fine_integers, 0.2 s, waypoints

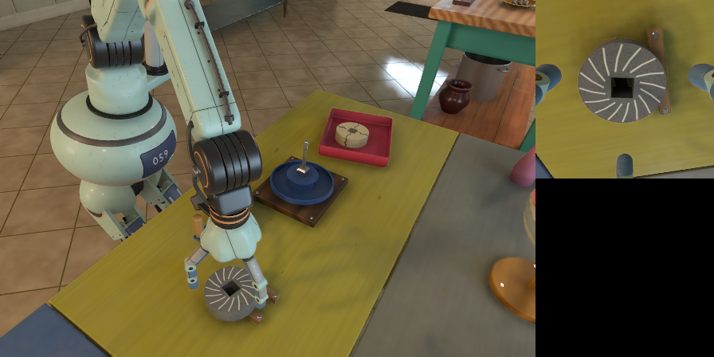R 467 -313 86, -1 1 -100, 78 63 0, 120, tips 0 -68 147, 59 34 147, -59 34 147. Base. Camera 679 -655 638, -31 70 -64, 90 43 3
46679,-31325,8574,-13561,-28258,-52,12046,0,-6810,14697,5917,3401,14686,-5916,3420,14696,0,0,0

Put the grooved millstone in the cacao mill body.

46594,-31377,7374,-13562,-28268,-45,12039,0,-6818,14696,5883,3392,14692,-5978,3472,14664,-10,-14,0
